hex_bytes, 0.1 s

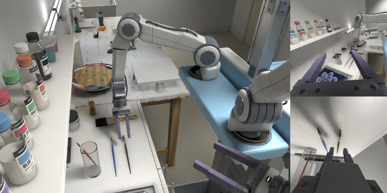R -99 795 791, 14 73 -67, 98 0 21, 30. L 148 440 373, -73 7 68, 68 12 72, 80. Camera 1703, 0 58 81, 100 0 0

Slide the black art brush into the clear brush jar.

82B802872800800800A17800800800800800800000
